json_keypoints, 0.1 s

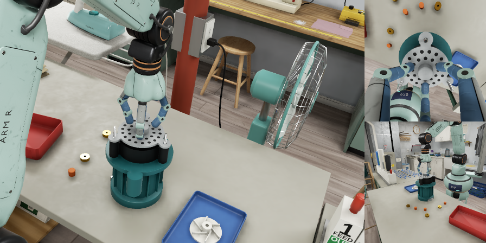R 408 -172 216, 1 0 -100, -48 -88 0, 52, tips 0 -34 146, 29 17 146, -30 17 147. Base. Camera -286 -227 733, 82 -4 -58, 4 -99 13
{"arm": {"points": [407.0, -171.5, 336.5, 425.1, -140.0, 216.5, 390.3, -203.2, 216.4], "thumb": [0.0, -34.1, 146.3], "index": [29.4, 17.1, 146.4], "middle": [-29.5, 17.0, 146.7]}, "base": [0.0, 0.0, 0.000]}

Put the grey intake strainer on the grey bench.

{"arm": {"points": [406.6, -171.4, 333.7, 424.9, -139.8, 213.8, 390.0, -203.1, 213.6], "thumb": [0.0, -34.2, 146.3], "index": [29.6, 17.8, 146.3], "middle": [-29.7, 17.0, 146.6]}, "base": [-0.2, -0.1, 0.000]}
